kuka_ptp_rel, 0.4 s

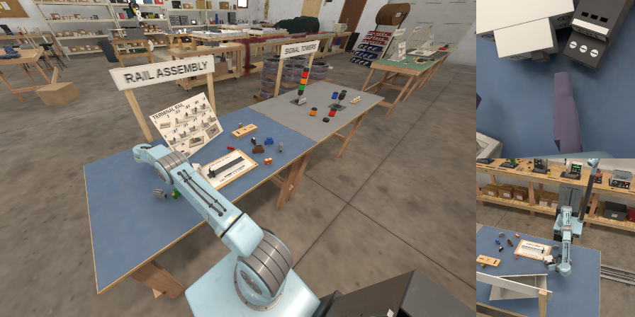R joints -9 73 3 43 -80 132 -66, 663 13 890, -49 -58 -65, -59 77 -23, 72. Torso joints 529. Base. Camera 5 133 1523, 58 -46 -67, -62 -78 0

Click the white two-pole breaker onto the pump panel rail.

PTP_REL {A1 0.31, A2 -0.43, A3 0.99, A4 2.07, A5 0.75, A6 -1.95, A7 2.53}
